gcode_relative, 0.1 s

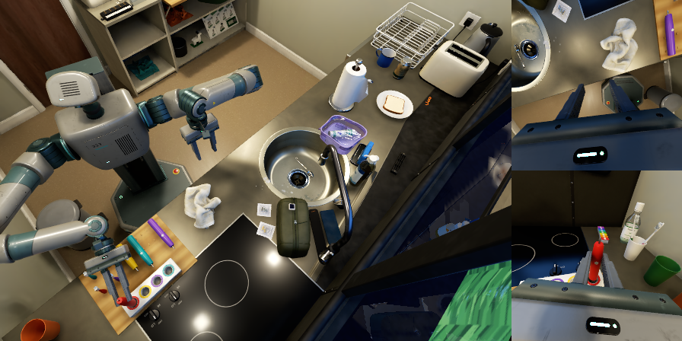R 736 -164 1031, 94 -8 -34, -9 -100 0, 25. L 407 310 1118, 9 1 -100, 8 -100 0, 60. Base. Camera 996 142 2065, -39 27 -88, 51 86 4

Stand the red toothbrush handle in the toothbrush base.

T1 G91 G1 X0.1 Y0.3 Z-7.6 A0.0 B0.0 C0.0 S0.0
